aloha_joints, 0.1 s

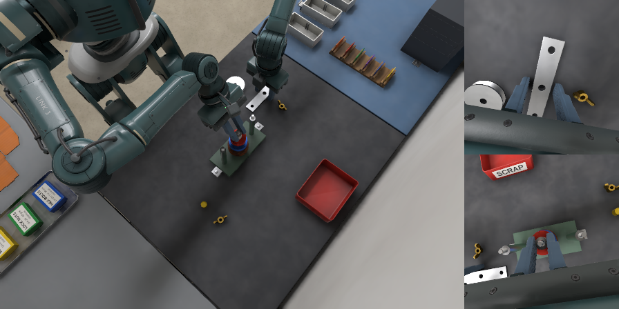R joints 83 19 -95 111 -128 88 95, 454 -10 108, 49 0 -87, -1 -100 0, 18. L joints 97 40 -124 111 -97 60 160, 401 178 14, 0 0 -100, 100 -2 0, 39. Torso joints 429. Base. Camera 677 -271 864, -24 26 -94, 76 65 -2
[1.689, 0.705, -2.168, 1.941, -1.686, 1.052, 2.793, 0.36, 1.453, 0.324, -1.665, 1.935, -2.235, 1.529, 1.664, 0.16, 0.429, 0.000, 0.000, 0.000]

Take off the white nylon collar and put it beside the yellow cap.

[1.755, 0.710, -2.131, 1.990, -1.654, 1.105, 2.754, 0.36, 1.501, 0.337, -1.613, 1.959, -2.169, 1.571, 1.643, 0.08, 0.430, 0.000, 0.000, 0.000]
